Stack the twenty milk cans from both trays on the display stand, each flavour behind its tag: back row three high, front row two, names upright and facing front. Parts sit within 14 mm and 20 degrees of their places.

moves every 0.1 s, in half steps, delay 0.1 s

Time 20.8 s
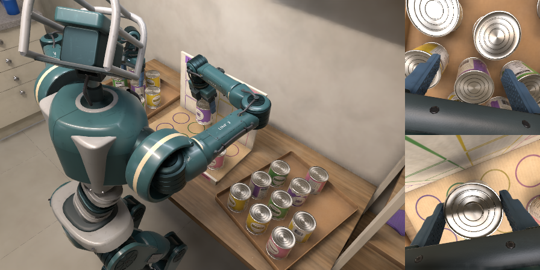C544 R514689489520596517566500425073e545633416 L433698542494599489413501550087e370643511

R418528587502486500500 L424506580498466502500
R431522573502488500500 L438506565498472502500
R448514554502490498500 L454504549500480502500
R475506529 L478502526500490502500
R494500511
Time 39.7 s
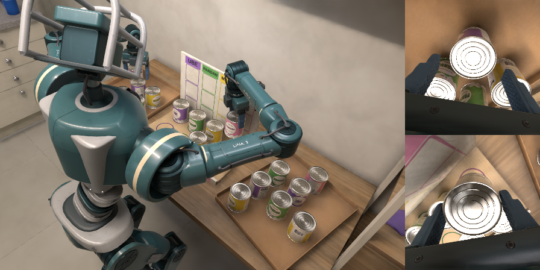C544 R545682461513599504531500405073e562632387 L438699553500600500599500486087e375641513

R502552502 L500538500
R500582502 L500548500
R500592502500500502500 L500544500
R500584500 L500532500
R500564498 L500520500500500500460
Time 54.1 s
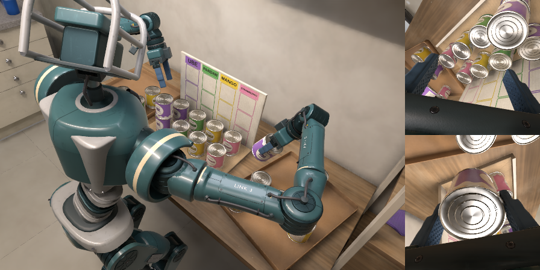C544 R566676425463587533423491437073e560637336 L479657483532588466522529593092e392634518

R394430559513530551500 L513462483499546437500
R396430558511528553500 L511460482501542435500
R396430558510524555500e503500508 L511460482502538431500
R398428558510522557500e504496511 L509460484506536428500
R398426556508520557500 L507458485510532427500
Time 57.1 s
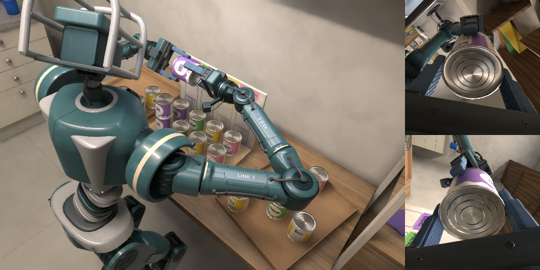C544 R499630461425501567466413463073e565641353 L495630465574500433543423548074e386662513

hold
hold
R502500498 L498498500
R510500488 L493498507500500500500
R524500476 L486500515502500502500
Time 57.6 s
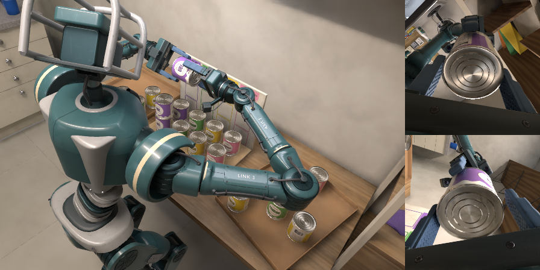C544 R499630460425501567466413463087e565641353 L494631465574501433543423547074e386661513

R543504458500500498500 L486508527513500506500
R559514443497500492500 L490518534526500510500
R560544435484500478500 L499530543542502517500
R551576432473498462500 L504540548553506523500
R547596429467496451500 L507544552557510525500
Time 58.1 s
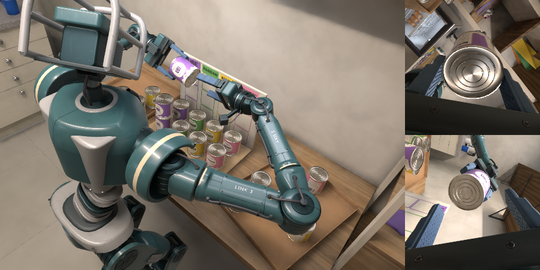C544 R512636447426514566457415469087e561641338 L492636474572525435553420527073e384656514

R550606426462496446500 L505544554557512527500
R552608424460496444500 L503542554557514527500e551452514
R552606422460494444500e482490469 L502540557558516529500e555450511
R553604420460494444500 L502540557556518529500e558454506
R555602419460492446500 L502538557554522531500
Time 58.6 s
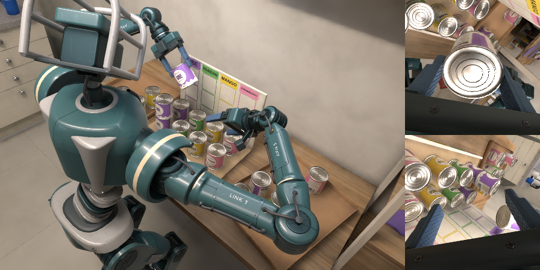C544 R525664428444566550421439492087e556638326 L493648488551573454573436479073e397644518

R557604419458492446500 L500538557550524534500
R557602419458490446500 L500536559549524536500
R557596419457490449500 L498534557547526537500
R555590419457490451500 L497530553543526535500e553452489
R547574433464492457500 L499524543534522531500e538446487
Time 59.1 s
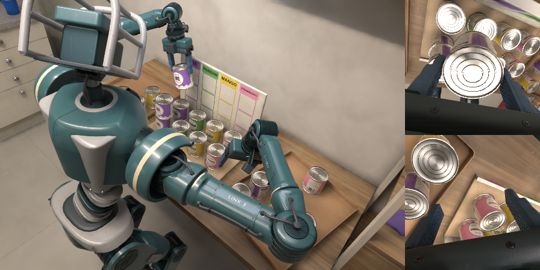C544 R540690406481597516402481500087e553638322 L492658504515598486579480442073e414634518

R534556451474494468500 L500516533524516522500e526452487
R518530473485496482500 L499506516512508512500e511472492
R507510491 L499500506e504490497
hold
hold
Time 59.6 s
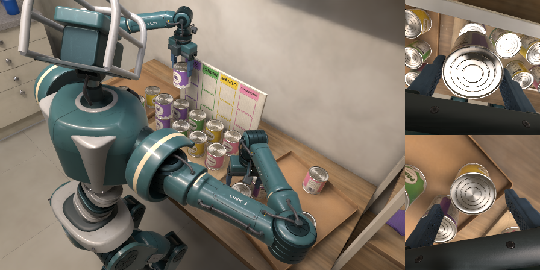C544 R547700398500600500400500497087e554640322 L492661510500600500574500433073e420624515

hold
hold
L500496498
hold
L500496498
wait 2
R500518502500498500500 L500522498
R498536502 L500552498
R498546502 L500582498500502500500
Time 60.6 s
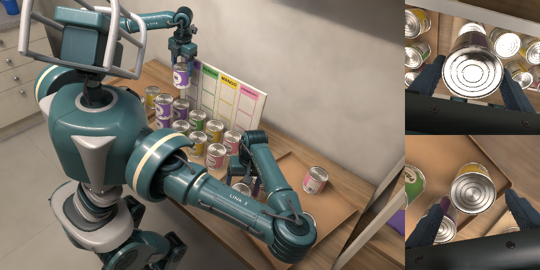C544 R547701398500600500400500497087e554640323 L492662509500600500574500433073e420625516

R500544502 L500592498
R500532500 L498582498
R500520498500500500460 L500562498
R500510498500500500460 L500540498
R500504500500500500460 L500524500
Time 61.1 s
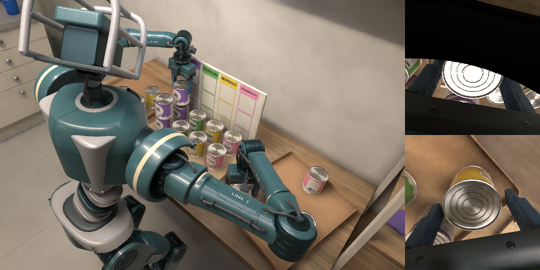C544 R547711398500600500400500496086e555642324 L492684509500600500574500433073e418636517

R500500500500500500460 L500508500
R500498500500500500490 L500500500500500500514
R500486500500500500490 L500500500500500500507
R498466502500500500490 L498496500
R495434507500498500500 L498482500
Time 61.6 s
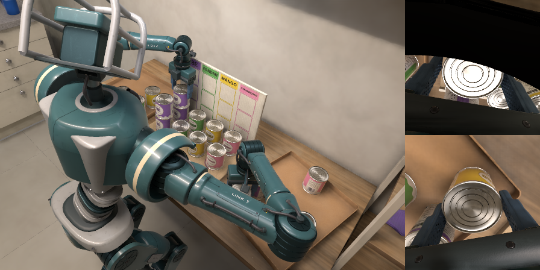C544 R547711398500600500400500496073e555642324 L492687509500600500574500433082e418637517

R491408516500496500500 L498462500
R477404541500492500500 L494432501500498500500
R461412566500486498500e538474579 L484412503500496500500
R448428586500480498500e546468612 L455426510500488500500
R444442597500480500500e539466629 L423462515500480500500
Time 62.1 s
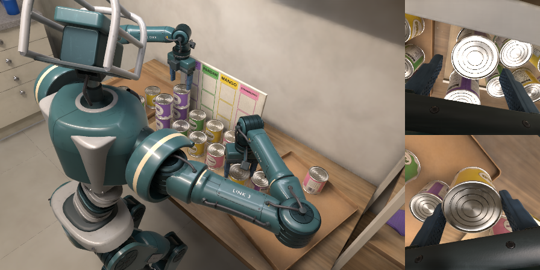C544 R541690406500600500400500490073e559638333 L491674509500600501575500434080e417631517

R438458602500478500500e528474639 L396502520498472500500
R435468607502478500500e514476642 L380534523498470500506
R433478607502478500500e500474640 L382562520500470500500
R435482607500476500500 L392582519500472502500
R437484606500476500500 L401594517498474502500
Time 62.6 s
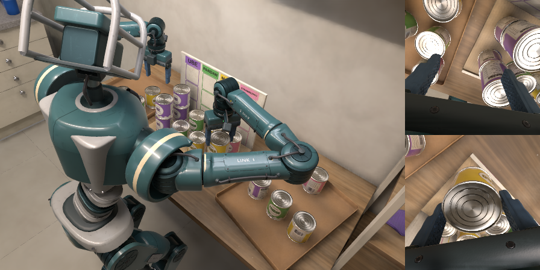C544 R525680433500600499404500471073e565630369 L464676514501600500588500453086e390634517

R439486604502478500500 L409596516498476500500
R446488586502482500500 L425582513500480500500
R460490564502486500500 L443562510500486500500
R481494534 L470534505500492500500
R496496513
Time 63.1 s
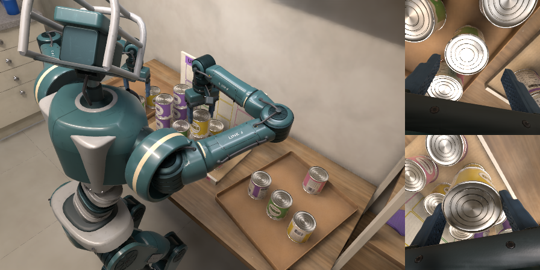C544 R509677457500600499411500454073e557627398 L443698518500600500596500471086e368641510

hold
L500498498
hold
hold
L500500502
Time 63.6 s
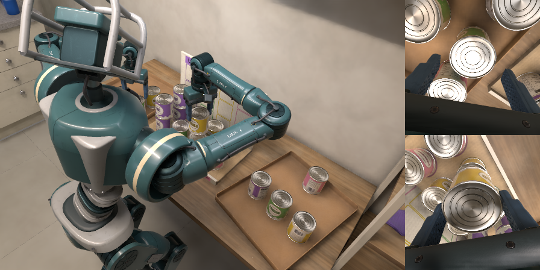C544 R509677458500600500412500453073e556627399 L441699518500600500596500473086e367641509

hold
L500502500
hold
hold
hold
R502518500500502500500 L500518500
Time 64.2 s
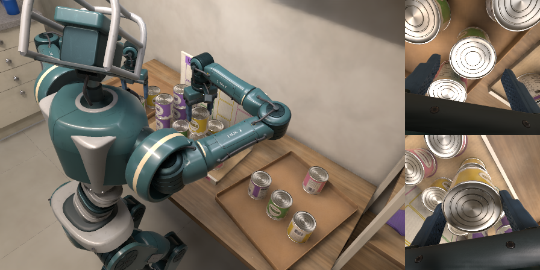C544 R509677458500600500412500453073e556627399 L442700518500600500596500473086e367641509

R502538500500506500500 L500536500
R502546500 L502546500e507506503
R500540500 L500544500e507500503
R500530498 L500532500e504504501
R500518498 L500520500500500500460
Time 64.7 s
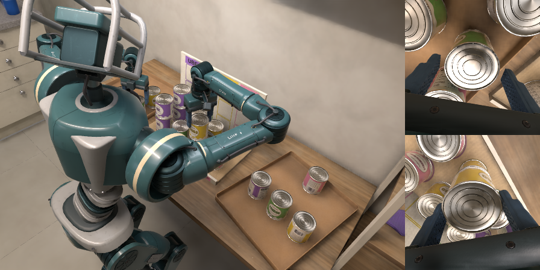C544 R509686458500600500410500456073e557632399 L442708518500600500596500472086e368643510

R500508500 L500510500500500500460
R500510500500500498514 L500504500500500500460
R500510500500500498508 L500502500500500500460
R500508500 L500500500500500500490
L500500500500500500490
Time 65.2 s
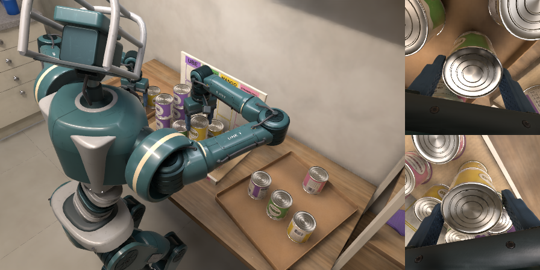C544 R509689458500600499410500455081e557633399 L442711518500600500596500473073e368643510

R500496500 L500498500500500500490
R500484500 L500488500
R502466500 L500472500
R505442495500498500500 L504442497500498500500
R514426485498492500500 L507414495500494500500
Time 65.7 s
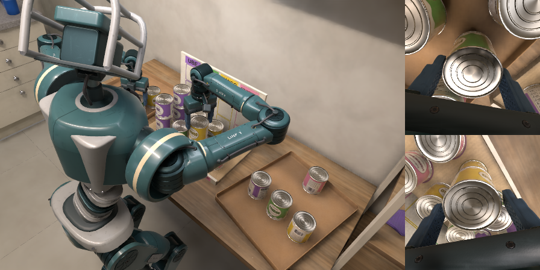C544 R509685458500600500411500455081e557631399 L442709518500600500596500473073e368643510

R535442466496482499500 L516396487502486500500
R557474443493472497500 L527390477502478500500
R577508426493464495500 L537392469500472500500
R587526416491458495506e532516401 L545394464500466500500e554464519
R592538411491456493500e524518392 L548396461500462500500e560456520
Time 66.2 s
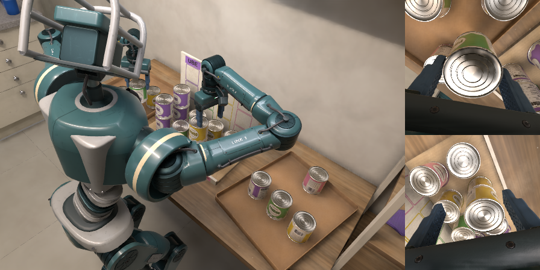C544 R521675448503600497421500439081e561628387 L447683513500600500599500487073e372637512

R592538411493456493500 L550400459502458500500e566456517
R593538413493456493500 L559416451502452500500e578458515
R593538415492454491500 L567436442500446500500e583454510
R593538415494454491500 L574464436500440500500
R591538413494456491500 L578486432502434500500
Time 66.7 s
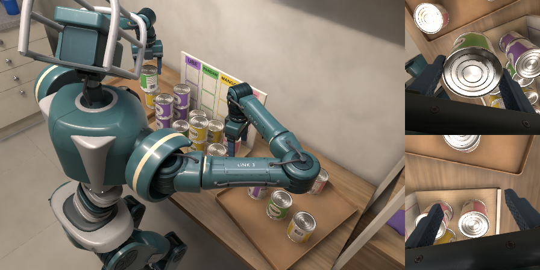C544 R546685425512599494452500412087e565633357 L462660501500600500596500528073e391626516

R591538415496456490500 L581498429502432500500
R591538417496454490500 L581502431500434498500
R591536417498454490500 L580504433500434498500
R588536420498456490500 L574504436500436498500
R574530433501464492500 L562502447500448500500e571476476
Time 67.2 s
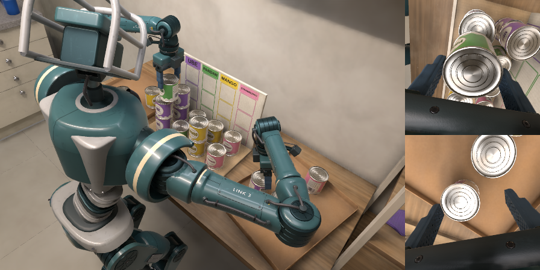C544 R571695403523597498491500400087e557639328 L483659483500600500563500578073e417619515

R556522450501474494500 L546502460500462500500
R530510475499486496500 L525500479502478498500
R509504492500494498500
hold
hold
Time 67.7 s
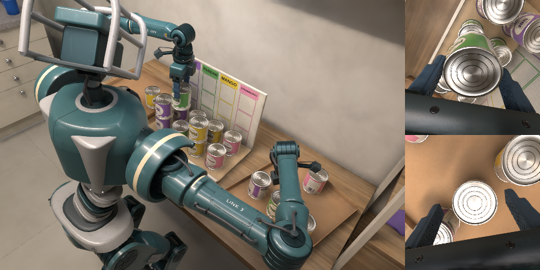C544 R583700392527596503511500401087e550640317 L493660474500600501537499593073e428615510

R500518500 L500524498498498500500
R500536500 L500552498498496500500
R500546500 L500582498
R500544500 L500594498500498500500
R500532498500502500500 L500586498
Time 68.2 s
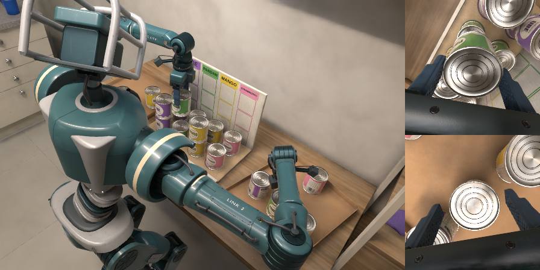C544 R583706392527596503511500401087e550640317 L493671474500600500535500593073e428620512

R500520498500502500460 L500564500
R500510500500500500460 L500540498
R500504500500500500460 L498524498
R500500500500500500460
R500498500500500500490 L500506500500500500514
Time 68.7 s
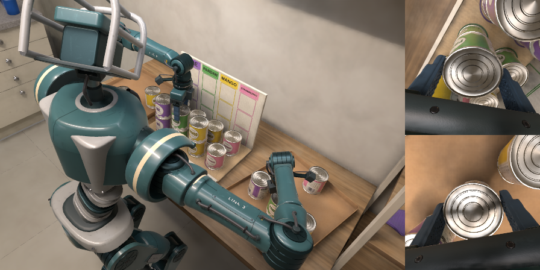C544 R583711392527596503511500401073e551641318 L493687474500600500535500594073e429628513

R500486500500500500490 L500506500500500500508
R498468500500500500490 L500500500
R499436504 L498484500
R496410511 L496466501
R492392524 L492440503500496502500e491466497
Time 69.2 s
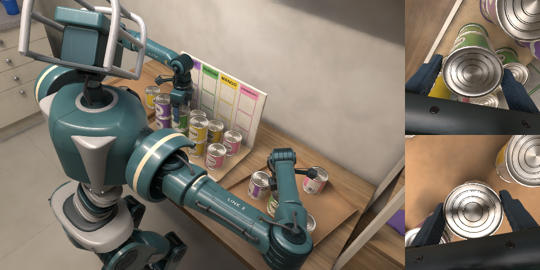C544 R583705392527596503511500401073e550640317 L493686474501600500535500594081e429628513

R487390541 L484424511500490502500e481454497
R477406567 L459434523500476500500
R465430589500498498500e545476582 L433460538500462500500
R455452605e548472599 L409490550500450500500
R452466610e542474604 L396510556500442500506
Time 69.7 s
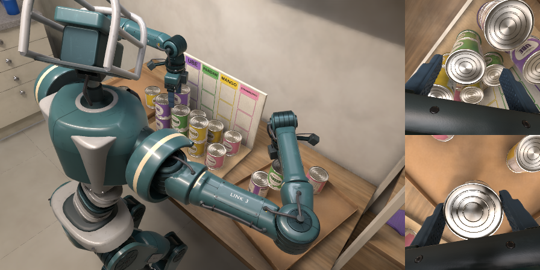C544 R578681405527596503511500401073e557636328 L485671478500600500519500598081e419620515

R448476608e533476612 L392520559500440502500
R443478607 L392524559500440502500
R441476606 L392528559500440502500
R437476604502498500500 L392530557500440502500
R434476603 L394532557500440502500
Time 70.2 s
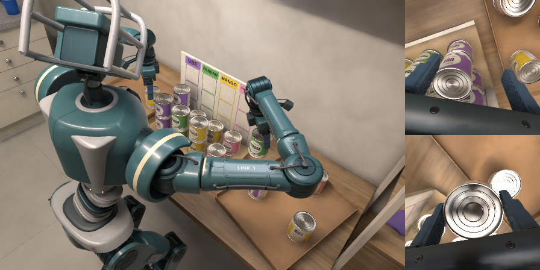C544 R563675434527596503511499401073e565630359 L457676494501600500466500594087e385626515

R432476601502498498500 L394534557500440502500
R430476597 L394536557500440500500
R425476596 L394536557502440500500
R421476593500498500500e453456604 L394536557502440502500
R420476591e444452597 L396534558500442502500
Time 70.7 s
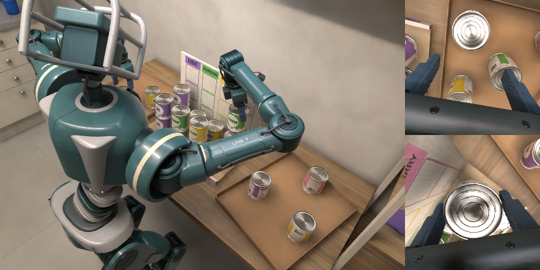C544 R544669460527596503512500401073e560625389 L429685509501600500421501561087e354637501

R420476589e439466592 L396536558500442502500
R415478586 L396536558500440502500
R413476584502498500500 L396534556502440500500e459520438
R414478578 L400532554502444500500e466522447
R428480563 L417528547500454500500
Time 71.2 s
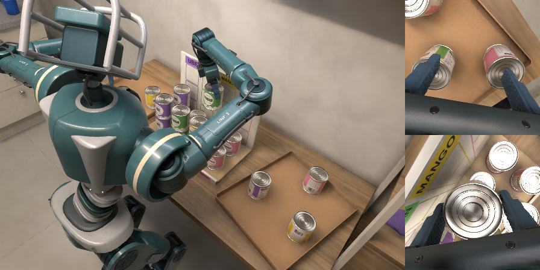C544 R522664483527596503514499401073e542617415 L401695524500600500401500511087e338643483

R449486545 L437522535500466502500
R474490525 L467510518502480502500
hold
hold
hold
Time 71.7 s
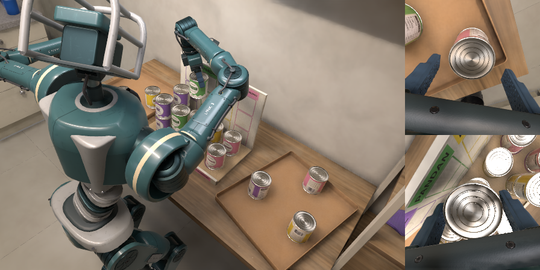C544 R509661493527596504514500401073e530616425 L387700531500600500401500484087e335644477

hold
hold
R502524500 L500518502
R502554498 L499538504
R502584498500500498500 L498546502
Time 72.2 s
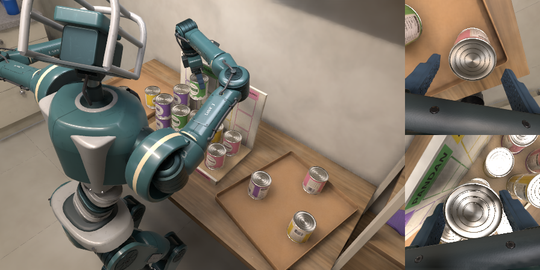C544 R510665493527596504514500401073e531617425 L387702532500600500401500484087e335644477

R500594500 L500544500
R500586498 L500532500
R500566498 L500520500500500500460
R500542498 L500510500500500500460
R500524500 L500504498500500500460
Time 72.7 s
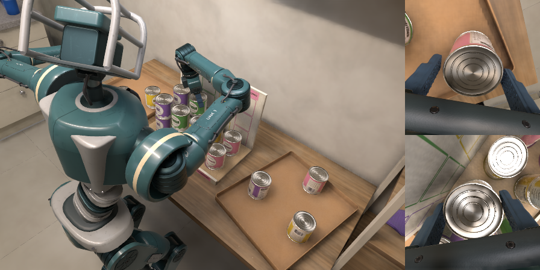C544 R510686493528596504514500401073e533627426 L387711532500600500401500484079e335643479

R498508500 L500502498500500500460
R498506500500500500514 L500498500500500498490
R498506500500500500508 L500484500500502500490
R500504500 L500464500500502500490
R502486500 L508430497500504500500e497508494
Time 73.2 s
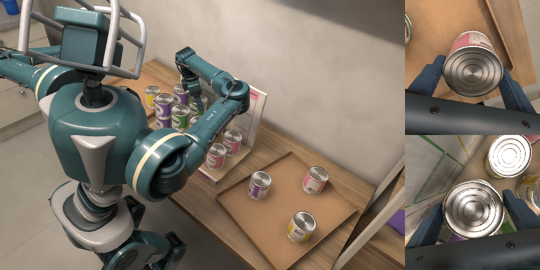C544 R510688493527596504514500401081e534629426 L387709532500600500401500485073e335643479

R502468498 L518404489500508500500e500508500
R501440496 L544398472500524500500e509502515
R506420489500502500500 L571410455500540500500e518492531
R519424470500508502500 L592426444500552500500e526486544
R534444448501512504500 L601442436500558500500e536484555
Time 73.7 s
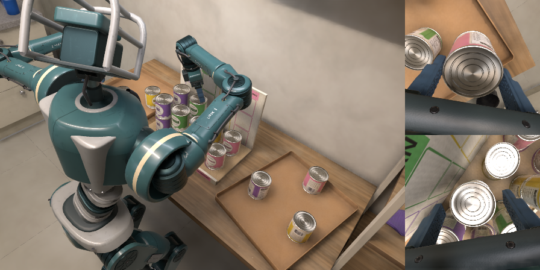C544 R511675491527596504513500401081e534624424 L398687525500600500400500506073e337644481

R552474422499518504500 L604446433500560500500
R565500406499524504506 L604448431500560500500
R572516400499526506500 L604448433498560498500
R574522400499526506500 L604450433498558500500
R575526404499528506500 L604448433500558500500e597448570
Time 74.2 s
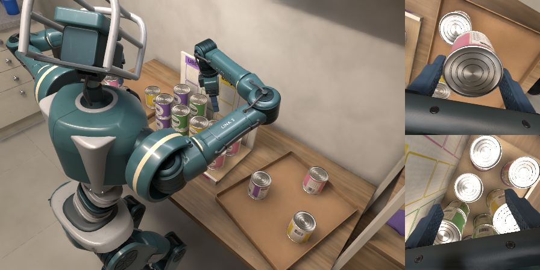C544 R527672470524597499494500400087e550621407 L425674508500600500418500557073e350637498

R577528406499528506500 L604448433500560498500e610440560
R580528409501528506500 L604452433500560498500e618440551
R582528413501530506500 L606458433500560500500e629448543
R585528416501532508500 L610468430500560500500e635454531
R590528420501532508500 L612480430498562500500e639462519
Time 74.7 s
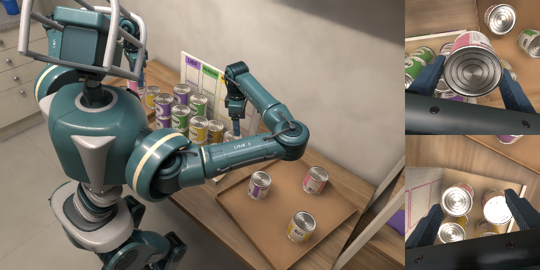C544 R548679446517598495468500405087e563626380 L453662490500600501459499591073e380623513

R593528425501532506500 L612490430498562498500e639468504
R594530431503532506500 L610496430498562498500e637478493
R597532439503534506500 L610498430500562498500e635484481
R602532444505534505500 L612498430500564498500e633490469
R605530451505536505500 L614498430500564498500e629494458
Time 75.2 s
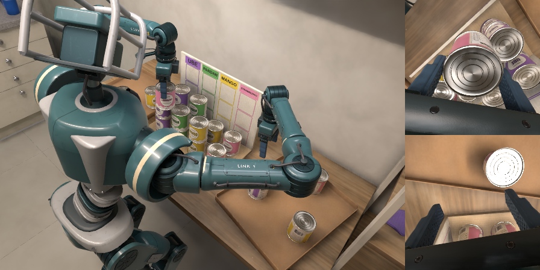C544 R574687428509599493441500419087e565632357 L482660472499600500515500599073e417616514

R608532457505536505500 L612498430500562498500
R610532467505536505500 L612498430500562498500
R614532476507538503500 L612498430498562498500
R616530488507538503500 L612498430500562498500
R611530497507536503500 L608498433500560498500
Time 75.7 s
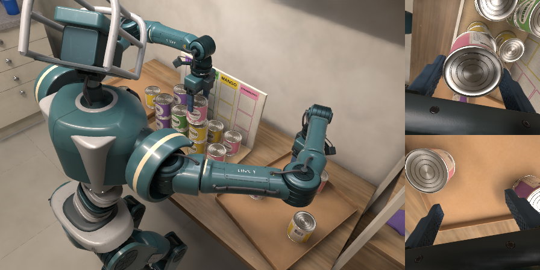C544 R603695419502600496417499444087e565637354 L511660453499600500567501574073e449616499

R592524502506528501500 L592498446500552498500
R568518507506522499500 L568498460500538498500
R536508508 L537498479500520498500
hold
R499498506500500498500
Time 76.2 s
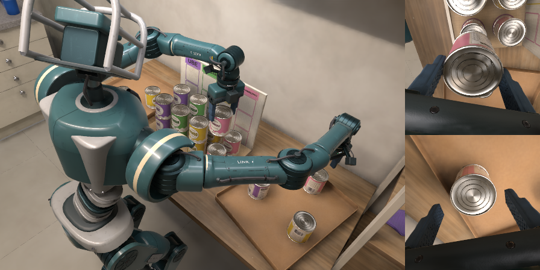C544 R622701419499600500408499462087e565640368 L529661442500600500588500547073e466618481

R498498502
hold
hold
L502496502
hold
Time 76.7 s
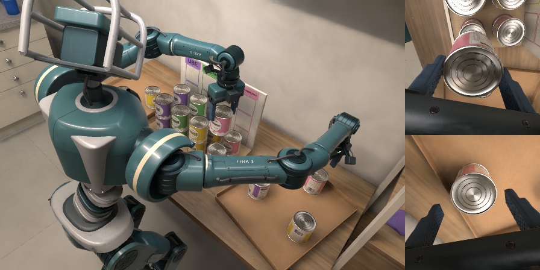C544 R621701419500600500408500462087e565640369 L529661442500600500588500547073e466618481

hold
hold
R498518502 L500524498500502500500
R497536505 L500552498500504500500
R496548503 L500582498
R500544500 L498592498
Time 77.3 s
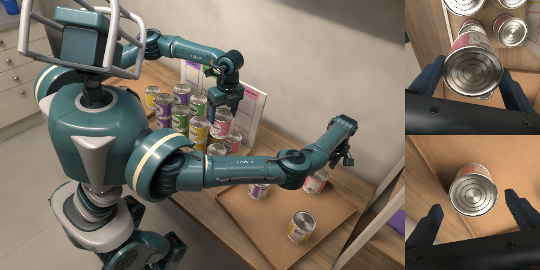C544 R621704420500600500408500462087e565642369 L529666442500600500589500546073e466621482

R500534500 L498584498
R500520502500500500460 L500564500
R498510500500500500460 L500542500
R500504500500500500460 L498524500
R502500498500500498460 L500508498
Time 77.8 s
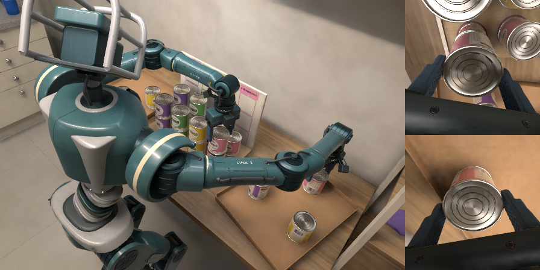C544 R621712420500600500408499462074e565645370 L529686442500600500589500546073e467631484

R502500500500500500490 L500506500500500500514
R502492498500500500490 L500504500500500502508
R500478500500500500490 L500500500
R498456500 L498484500
R494436503502496500500 L498468500
